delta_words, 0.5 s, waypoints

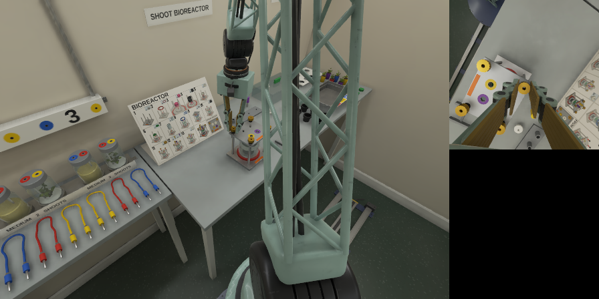R 40 552 718, 0 100 0, -92 0 39, 25. Base. Camera 738, 0 69 72, 100 0 0

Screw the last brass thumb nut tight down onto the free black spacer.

R up 1 cw 46 close 3 B500500500
